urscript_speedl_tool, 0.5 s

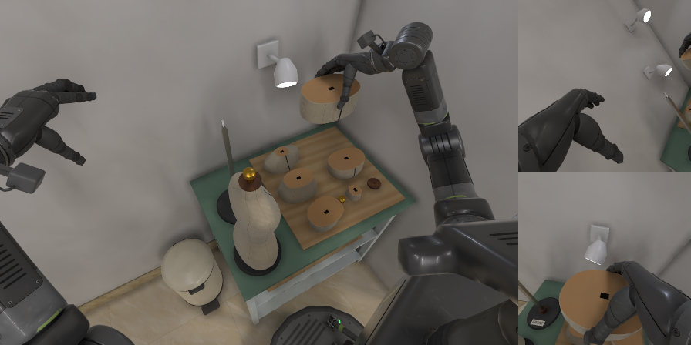R 176 463 631, -46 88 -10, -30 -4 95, 96, tips 16 -22 118, 21 110 122, 3 111 123, -13 112 119, -32 121 89. L -325 324 355, 9 82 57, -13 57 -81, 96, tips 15 12 123, 21 -106 124, 4 -106 125, -13 -107 122, -28 -104 102. Base. Camera 1640, -3 80 60, 100 3 0

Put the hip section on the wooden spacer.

speedl(in_tool([0.207, -0.055, -0.071, 0.01, 0.00, -0.05]), a=5) # right
rq_move(0) # right
set_thumb([0.000, 0.000, 0.000]) # right
set_index([0.000, 0.000, 0.000]) # right
set_middle([0.000, 0.000, 0.000]) # right
set_ring([0.000, 0.000, 0.000]) # right
set_little([0.000, 0.000, 0.000]) # right
speedl(in_tool([0.000, 0.000, 0.000, 0.00, 0.00, 0.00]), a=5) # left
rq_move(0) # left
set_thumb([0.000, 0.000, 0.000]) # left
set_index([0.000, 0.000, 0.000]) # left
set_middle([0.000, 0.000, 0.000]) # left
set_ring([0.000, 0.000, 0.000]) # left
set_little([0.000, 0.000, 0.000]) # left
set_base([0.000, 0.000, 0.000])
